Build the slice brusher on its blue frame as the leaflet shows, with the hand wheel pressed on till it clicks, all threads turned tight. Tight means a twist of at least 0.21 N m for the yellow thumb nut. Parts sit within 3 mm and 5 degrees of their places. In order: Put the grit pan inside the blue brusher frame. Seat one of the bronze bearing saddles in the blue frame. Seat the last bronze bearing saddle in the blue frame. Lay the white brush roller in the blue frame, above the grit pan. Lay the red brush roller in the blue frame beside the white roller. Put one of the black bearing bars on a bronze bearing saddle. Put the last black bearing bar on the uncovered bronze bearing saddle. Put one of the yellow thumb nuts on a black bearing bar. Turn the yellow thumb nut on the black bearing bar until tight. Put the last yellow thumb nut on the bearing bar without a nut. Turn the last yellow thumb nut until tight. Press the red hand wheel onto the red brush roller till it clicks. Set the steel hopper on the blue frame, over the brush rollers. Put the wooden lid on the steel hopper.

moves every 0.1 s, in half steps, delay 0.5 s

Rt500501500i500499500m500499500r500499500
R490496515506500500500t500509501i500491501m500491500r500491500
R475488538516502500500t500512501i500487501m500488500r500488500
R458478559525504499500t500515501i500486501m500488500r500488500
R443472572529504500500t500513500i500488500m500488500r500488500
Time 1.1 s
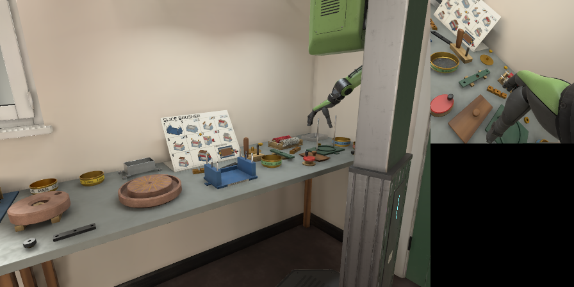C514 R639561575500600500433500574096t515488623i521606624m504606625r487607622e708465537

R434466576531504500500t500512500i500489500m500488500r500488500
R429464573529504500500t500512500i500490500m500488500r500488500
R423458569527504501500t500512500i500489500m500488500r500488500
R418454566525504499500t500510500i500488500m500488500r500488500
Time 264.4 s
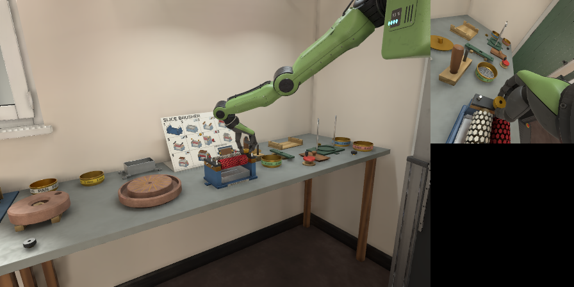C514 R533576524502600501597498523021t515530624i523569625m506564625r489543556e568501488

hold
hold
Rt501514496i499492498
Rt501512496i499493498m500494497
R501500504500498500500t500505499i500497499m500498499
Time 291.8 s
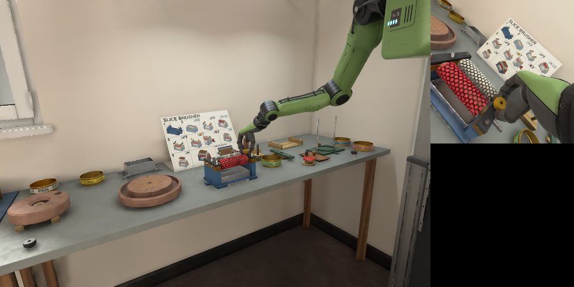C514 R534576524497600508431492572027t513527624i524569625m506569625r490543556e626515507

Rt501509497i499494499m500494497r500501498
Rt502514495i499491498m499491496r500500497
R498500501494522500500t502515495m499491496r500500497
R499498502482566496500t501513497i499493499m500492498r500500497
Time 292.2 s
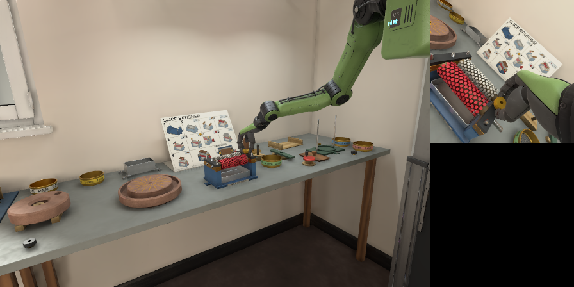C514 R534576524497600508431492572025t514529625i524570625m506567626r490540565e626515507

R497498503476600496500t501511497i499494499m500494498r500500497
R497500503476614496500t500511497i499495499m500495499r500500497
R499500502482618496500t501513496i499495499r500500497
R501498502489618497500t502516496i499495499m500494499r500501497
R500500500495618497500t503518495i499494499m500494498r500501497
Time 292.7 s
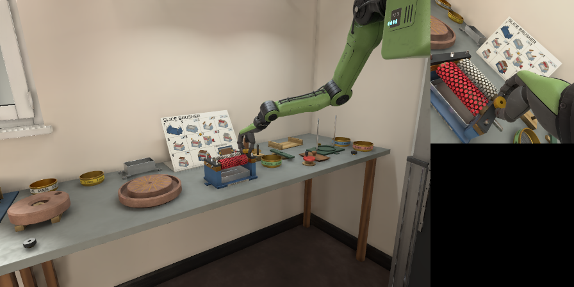C514 R534576525498600505439494579022t515530624i524568625m506566625r490540563e622516505

R498500501502618493500
R496500499506606492500r500501498
R496500499508580492500t503518494
R496500501508562492500
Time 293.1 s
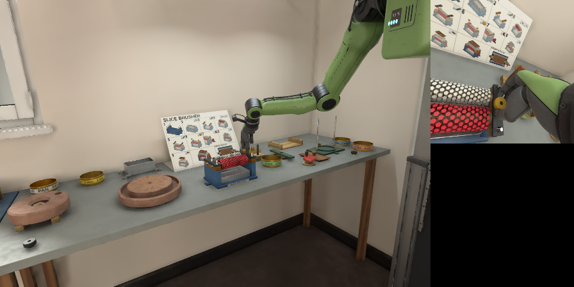C514 R534576525498600492505508600022t514529624i524567625m506565625r490540560e608518498

R497500503506554492500
R499500502505548495500t503515495i499495498r500501500
R501500502503530497500t504517495i499494498m500493498
Rt504516495
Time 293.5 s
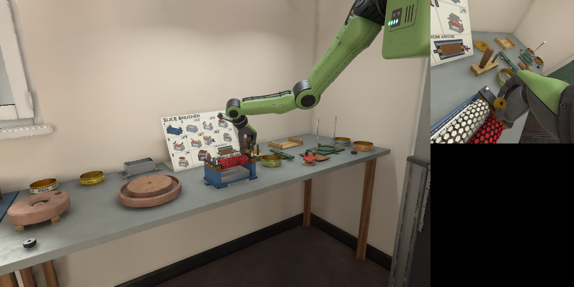C514 R534576524496600495576506564022t514529625i524567625m506565625r490542556e586513491

hold
hold
R501500504500498500500t503511497i499495499m500495498
R501500504500496500500t501503500i500499500m500498500
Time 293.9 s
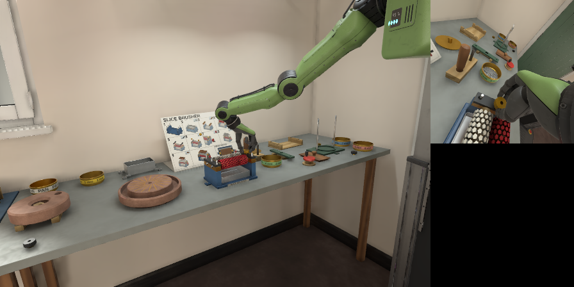C514 R533576524501600500597499526022t513530624i524568625m506566625r490543556e569501488

R501500502500492500500t500499500i500501500m500501500
R501500502499486502500t500498500i500502500m500502500
R501500504497468505500t500498500i500503500m500503500
R503500503494450508500
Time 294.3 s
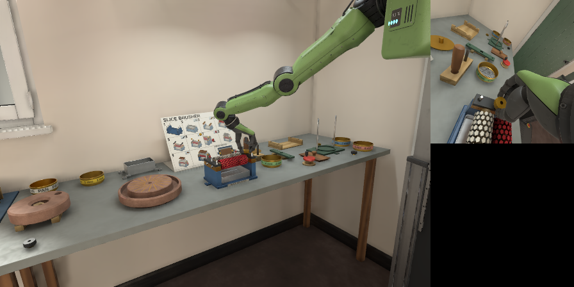C514 R533576524501600501597498524022t514530624i524568625m506566625r490543556e568500488

R504500501492440508500i500499500
R504500499492428508500
R504500501492408508500i500498500
R502500499496392507500t500501499i500499500
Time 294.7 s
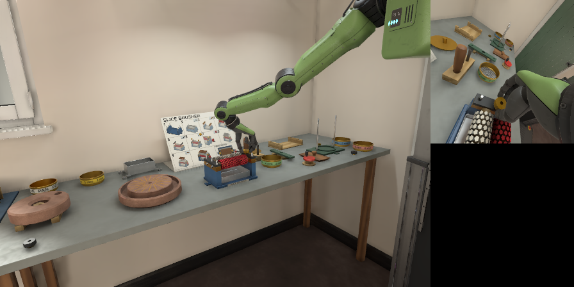C514 R533576525501600500596499529026t513527624i524569625m506568625r490543556e571503489

R502500499500386506500
R501500498507386504500
R499500496513386503500
R499500496519386501500
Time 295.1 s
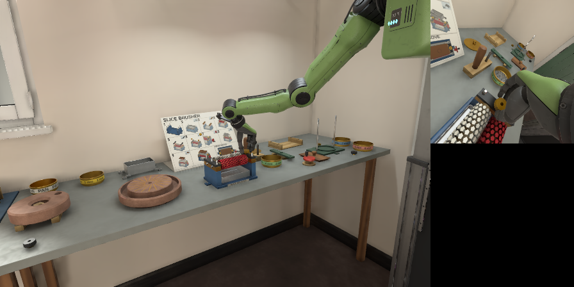C514 R534576525496600494571507571029t513526625i524569625m506570625r490543556e592515493

R501502496524386504500
R502502493522406504500
R500502494513450503500
R499500496i500498499
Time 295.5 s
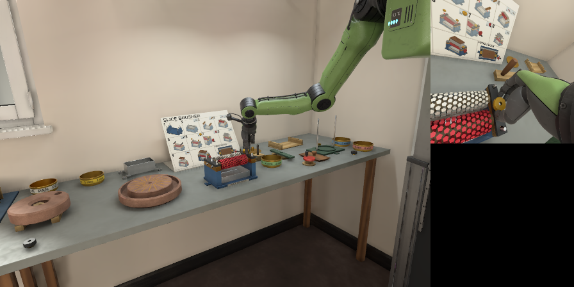C514 R535576525498600492508508599028t514526624i524569625m506570625r490543556e608518498

Ri500497499
R499500498500500500500i500496499
hold
Ri499497500
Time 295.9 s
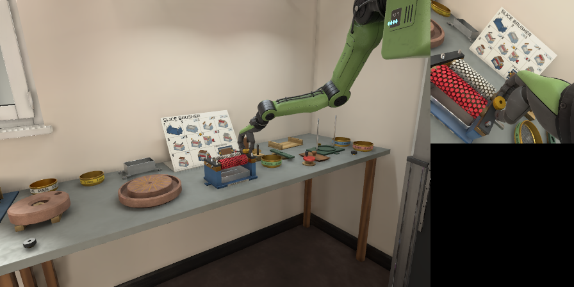C514 R535576525498600507436494577028t513526624i524570625m506570626r490543556e625515506

Rt501502501i499501501m500495500r500497510
R500500500
Rt501503501i499501500m500499500
Rt501504500
